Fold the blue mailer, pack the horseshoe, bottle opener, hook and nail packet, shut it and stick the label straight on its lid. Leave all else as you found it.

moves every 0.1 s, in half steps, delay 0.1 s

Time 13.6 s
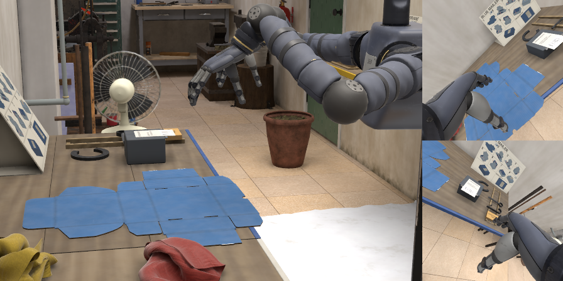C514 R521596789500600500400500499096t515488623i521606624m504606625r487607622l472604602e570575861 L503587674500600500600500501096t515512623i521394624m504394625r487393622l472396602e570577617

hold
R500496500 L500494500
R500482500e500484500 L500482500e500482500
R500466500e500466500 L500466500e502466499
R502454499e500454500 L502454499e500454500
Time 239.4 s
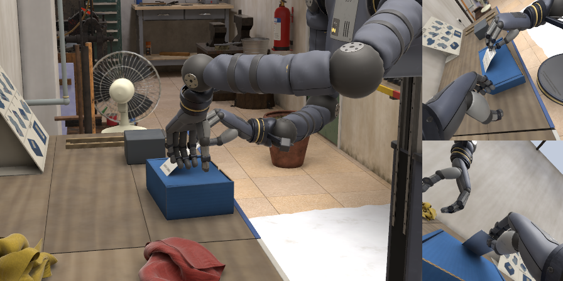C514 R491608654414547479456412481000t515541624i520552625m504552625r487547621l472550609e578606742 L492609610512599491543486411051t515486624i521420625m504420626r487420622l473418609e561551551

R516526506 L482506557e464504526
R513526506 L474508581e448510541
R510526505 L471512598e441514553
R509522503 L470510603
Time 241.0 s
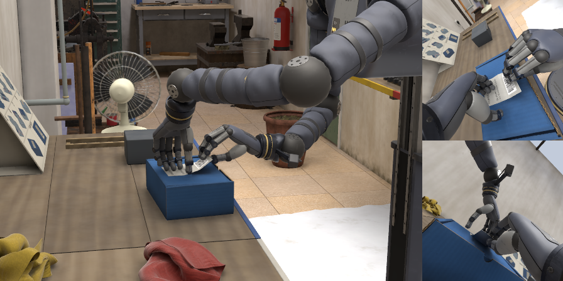C514 R496618655414547479456412481000t515541624i520552625m504552625r487547621l472550609e579605744 L483620644512599492543488411050t515486624i521421625m504422624r487420622l473418609e543559573

R501498502t500501500i500499500m500499500 Lm499496501
Rt500499500i500501500m500501500r500501500l500501500 Li500498501
Rt500498500i500503500m500503500r500503500l500503500 Lm499496502
Rt500497500i500504500m500504500r500505500l500504500 Lm500496502
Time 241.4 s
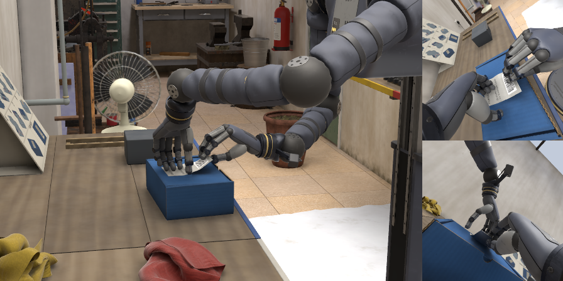C514 R496618656414547479456412481000t515539624i521553625m504552625r487547621l472550609e579605744 L483620644512599492543488411050t515486624i521421625m504422624r487420622l473418609e543559573

Rt500494499i500507500m500509500r500509500l500509500 Lm500496502
Rt500490499i500509500m500510500r500516501l500512500 Lm500495502
Rt499489499l500509500 Li501498500
Rt499491499l500508500
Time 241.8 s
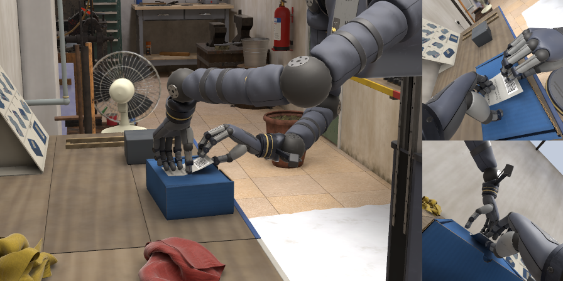C514 R496618656414547479456412481012t516532624i521559625m504560625r487557621l472559609e579605745 L483620644511599492543488411050t515486624i521421626m504421625r487420622l473418609e543559573

Rt499495500i500502500 Li501498500
Lm500494502
R503498501 Li500499500
Rt499501500
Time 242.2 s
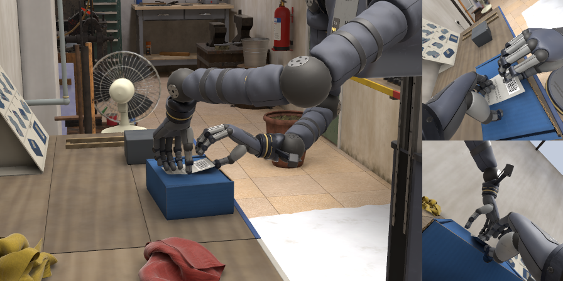C514 R496618656414547479456412481025t515524624i521564625m504564625r487565622l472567609e579605744 L483620644511599492543488411051t515486624i522419626m504421625r487420622l473418609e543559573

R503496501t499502500 Lm500493502
Rt499503500 Li499500500
hold
Rt499503500
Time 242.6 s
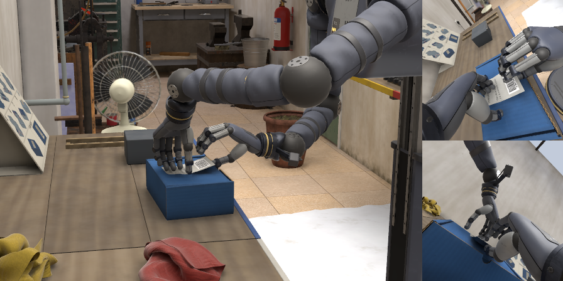C514 R496617656414547479456412481024t515525624i521564625m504564625r487565622l472567609e579605745 L483620644511599492543488411051t515486624i522419626m504421625r487420622l473418609e543559573

R500498500 Li500501500m500492502
Rt500502501 Li500501500
Rt501502500
Rt501501500
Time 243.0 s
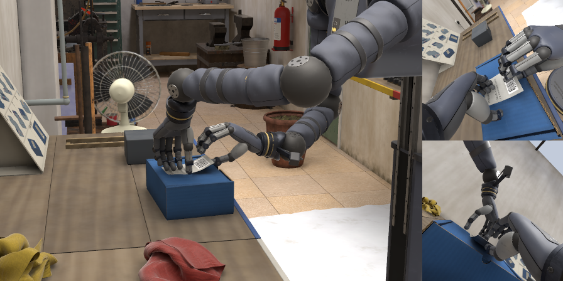C514 R496617656414547479456412481021t514528624i521564625m504564625r487565622l472567609e580605745 L483620644511599492543488411051t515486624i521420626m504421625r487420622l473418609e543559573

Lm500492502
hold
R497502499
Lm500491502
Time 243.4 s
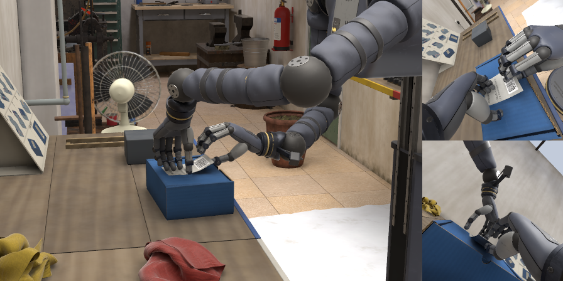C514 R496617656414547479456412481020t515529624i521564625m504564625r487565622l472567609e580605745 L483620644511599492543488411051t515486624i521420626m504421625r487420622l473418609e543559573

hold
hold
R501500502
R504500502
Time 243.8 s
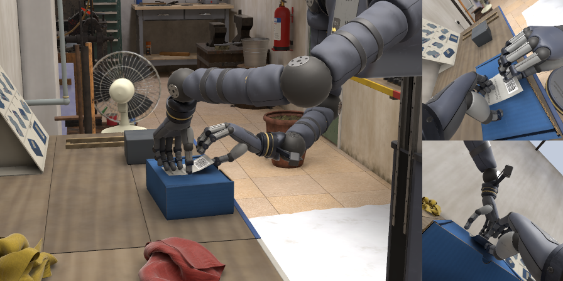C514 R496617656414547479456412481020t515529624i521564625m504564625r487565622l472567609e579605745 L483620644511599492543488411051t515486624i521420626m504421625r487420622l473418609e543559573

R509502503
R512502504
R513500506
R516500506 Lm499491503
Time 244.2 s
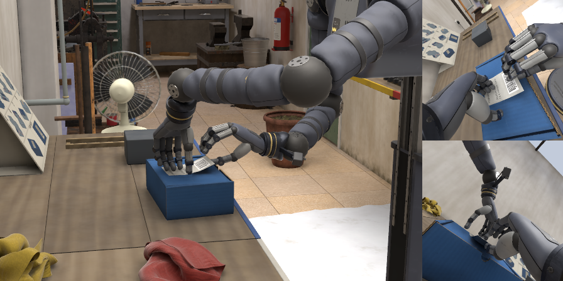C514 R498617656414547479456412481020t515529624i521564625m504564625r487565622l472567609e581605745 L483620644511599492543488411051t515486624i521420626m504421625r487420622l473418609e543559572

R527500509e509496518
R537500512 Lm499490503
R534500511
R524500508 Lm500490502
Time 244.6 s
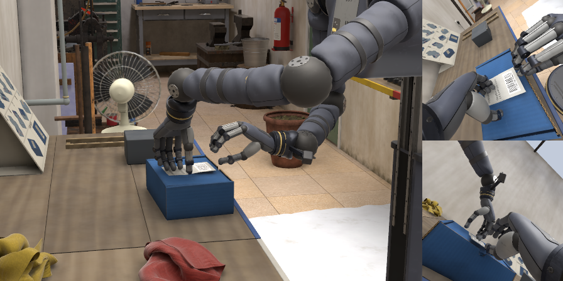C514 R504617658414547479456412481020t515529624i521564625m504564625r487565622l472567609e583604748 L483620644511599492543488411051t515486624i521420626m504421625r487420622l473418609e543559572

R512500504
Lm500490502
hold
hold
R495494522t500491500i500509500m500509500r500509500l500509500 L506506501
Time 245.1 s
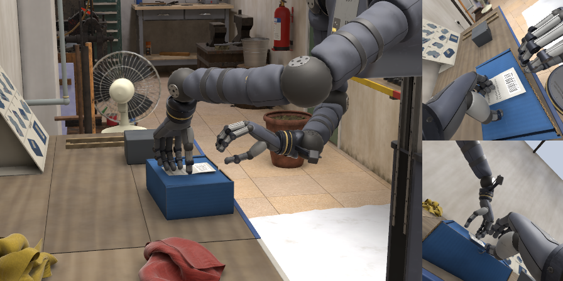C514 R508616659414547479456412481020t515529624i521564625m504564625r487565622l472567609e586603750 L483620644511599492543488411051t515486624i521420626m504421626r487420622l473418609e543559572

R492484546t500483500i500518500m500518500r500516500l499518500 L511500502
R489474571t500480500i500520500m500520500r500515500l500518500 L518492505
R489468589r500513499l501511500 L522486507m501493501
R487466597e489454593 L522494507m501499500
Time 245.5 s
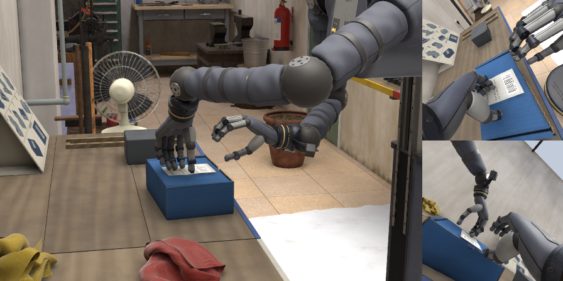C514 R507613668415547479456412481050t515515624i521580625m504580625r487579622l472583610e586600758 L485619644512599491543487411055t515486624i521420626m503413627r487420622l473418609e543559571

R481466596r500505500l500502500 L522508507m500507498
R475466593l500502500 L522520505m500509498e505504497
R473468590 L519520504
R477474577 Lm500504500
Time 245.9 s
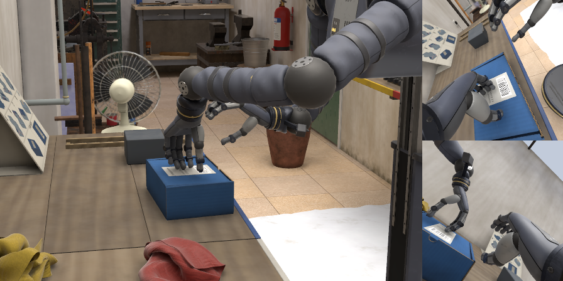C514 R503606688415547478456412481063t515507624i521586625m504586625r487587622l473588609e584589778 L489620646512599491543487411053t515486624i521420626m504417626r487420622l473418609e545559570

R482482557
R490490528l500501500
L506506498
R499500498 L520494501m501500501
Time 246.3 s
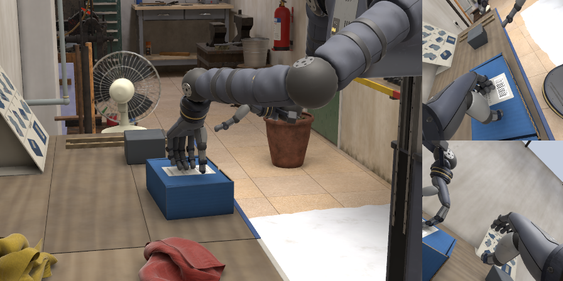C514 R499602701415547478456412481063t515507624i521586625m504586625r487587622l473589609e581580788 L490621647511599492543487411051t515486624i521420626m504421624r487420622l473418609e545559570

L535482506
L532490508
L522508507m500499500
L516520506
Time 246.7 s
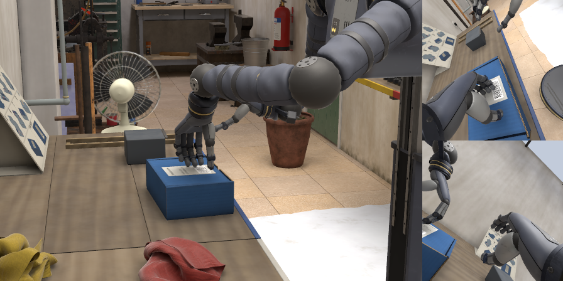C514 R499602701414547479456412481063t515507624i521586625m504586625r487587622l473589609e581580788 L496619648512599491543487411051t515486624i521420626m504421625r487420622l473418609e547559567

R500500500 L515520505
L511514502
hold
hold
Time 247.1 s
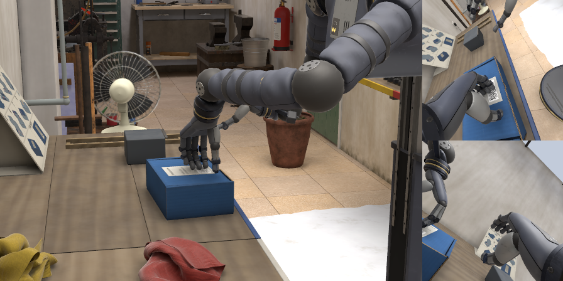C514 R499602701414547479456412481063t515507624i521586625m504586625r487587622l473589609e581580788 L498621649511599492543488411050t515486624i521420625m504422624r487420622l473418609e548560567

hold
Lm500497502
hold
Li501500500m500496502
hold
L503506498t500504500i501496500m501491502r500496500l500496500
L502486496t500512500i500485500m501480502r500488500l500492499
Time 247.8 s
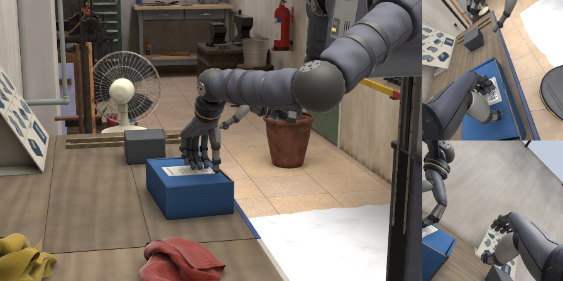C514 R500602701414547479456412481063t515507624i521586625m504586625r487587622l473589609e581580788 L498621649511599492543488411050t515486624i521420625m503422624r487420622l473418609e548561567

L502464492t500514500i500485500m501475501r500486500l500490498
L504450469i499490500m501484499r500490500
L512452442m500499499
L520464418m500506500
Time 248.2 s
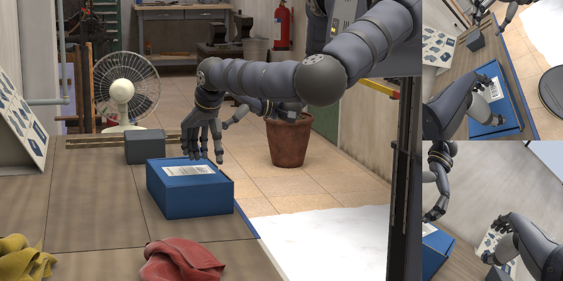C514 R499602701414547479456412481063t515507624i521586625m504586625r487587622l473589609e581580788 L499613644512599491543487411083t515500625i521405626m505399625r487406622l473407608e549557564

L523474404i500501500m499506500e556466439
L524480398
L524482398
L525482400
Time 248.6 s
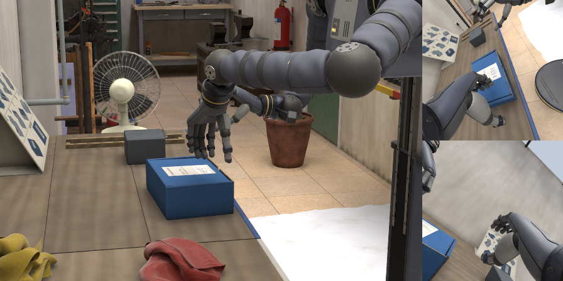C514 R499602701414547479456412481063t515507624i521586625m504586625r487587622l473589609e581580788 L504608624512599491543487411080t515501624i521406626m504405625r487405622l473407607e560551552

L525480403
L520484418
L514490438
L508496468
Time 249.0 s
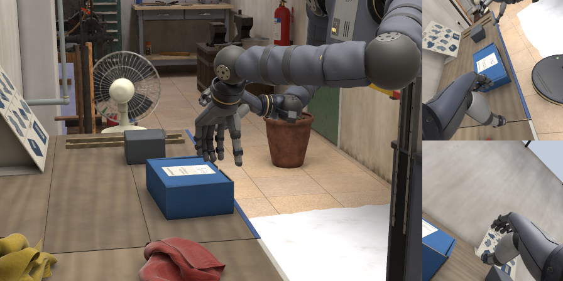C514 R500602701414547479456412481063t515507624i521586625m504586625r487587622l473589609e581580788 L508604605512599491543487411080t515501624i521406626m504405625r487405622l473407607e574546543

hold
L500500500
hold
L500500500
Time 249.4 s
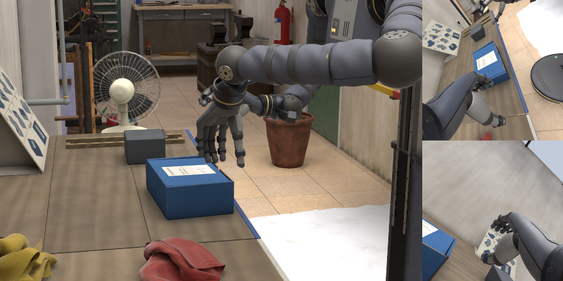C514 R499602701414547479456412481063t515507624i521586625m504586625r487587622l473589609e581580788 L509604602512599491543486411080t515501624i521406626m504405625r487405622l473407607e577545542

hold
hold
hold
hold
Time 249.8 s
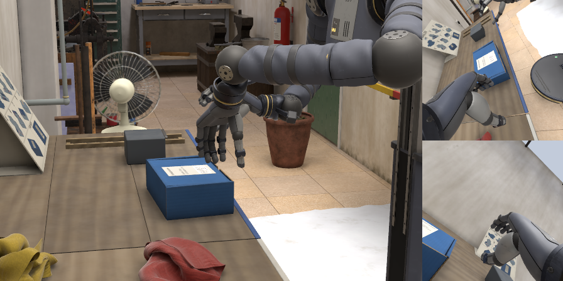C514 R499602701414547479456412481063t515507624i521586625m504586625r487587622l473589609e581580788 L509604602512599491543486411080t515501624i521406626m504405625r487405622l473407607e577545542

hold
hold
hold
hold
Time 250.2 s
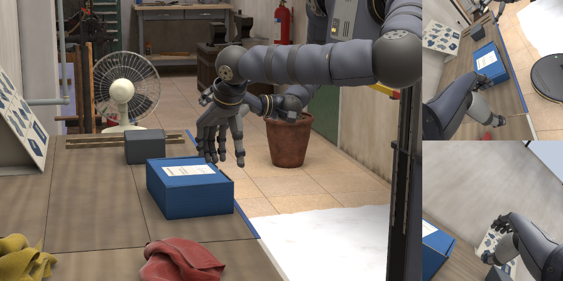C514 R499602701414547479456412481063t515507624i521586625m504586625r487587622l473589609e581580788 L509604602512599491543486411080t515501624i521406626m504405625r487405622l473407607e577545542

done
